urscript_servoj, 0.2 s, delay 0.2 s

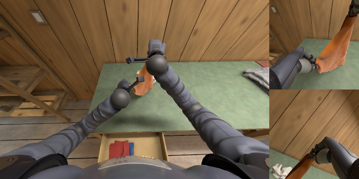R joints 47 13 -42 122 -18 -95 44, 592 -92 1183, 66 -10 -74, 73 -11 67, 0, tips 15 42 124, 22 51 126, 3 49 124, -12 47 122, -27 49 109. L joints 29 12 -51 132 -11 -108 91, 464 17 1027, 36 -41 -84, -84 -54 -9, 0, tips 15 -42 125, 22 -51 126, 8 -50 127, -12 -47 121, -27 -49 109. Torso joints 748. Base. Head 0 52. Camera 125 0 1453, 62 0 -79, 0 -100 0
servoj([0.8262, 0.2333, -0.7293, 2.1230, -0.3106, -1.6545, 0.7611]) # right
rq_move(255) # right
set_thumb([0.015, 0.042, 0.124]) # right
set_index([0.022, 0.051, 0.126]) # right
set_middle([0.003, 0.049, 0.124]) # right
set_ring([-0.012, 0.047, 0.122]) # right
set_little([-0.027, 0.049, 0.109]) # right
servoj([0.4998, 0.2039, -0.8899, 2.3004, -0.1978, -1.8785, 1.5813]) # left
rq_move(255) # left
set_thumb([0.015, -0.042, 0.125]) # left
set_index([0.022, -0.051, 0.126]) # left
set_middle([0.008, -0.050, 0.127]) # left
set_ring([-0.012, -0.047, 0.121]) # left
set_little([-0.027, -0.049, 0.109]) # left
set_torso([0.748])
set_base([0.000, 0.000, 0.0000])
set_head([0.0005, 0.9069])

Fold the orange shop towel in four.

servoj([0.7936, 0.2894, -0.6668, 2.1304, -0.1611, -1.5753, 0.7278]) # right
set_thumb([0.020, 0.076, 0.106]) # right
set_index([0.018, 0.030, 0.116]) # right
set_middle([0.005, 0.041, 0.120]) # right
servoj([0.6142, 0.2898, -0.8293, 2.3584, -0.0243, -1.9728, 1.3605]) # left
set_thumb([0.019, -0.080, 0.106]) # left
set_index([0.018, -0.029, 0.115]) # left
set_middle([0.005, -0.037, 0.119]) # left
